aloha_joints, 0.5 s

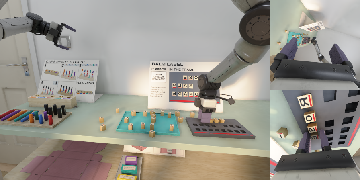R joints 2 44 -47 80 39 -53 102, 298 -376 831, 0 0 -100, -96 -30 0, 29. L joints -42 11 40 136 92 -74 22, 224 327 1194, 62 -66 -42, 27 -33 91, 94. Torso joints 724. Base. Camera -434 -331 1151, 89 38 -27, 39 -92 0
[-0.729, 0.192, 0.701, 2.376, 1.611, -1.296, 0.392, 1.00, 0.043, 0.769, -0.818, 1.389, 0.689, -0.929, 1.777, 0.31, 0.724, 0.000, 0.000, 0.000]

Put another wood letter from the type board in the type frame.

[-0.729, 0.192, 0.702, 2.376, 1.611, -1.296, 0.392, 1.00, 0.024, 0.818, -0.836, 1.544, 0.650, -0.997, 1.771, 0.34, 0.724, 0.000, 0.000, 0.000]
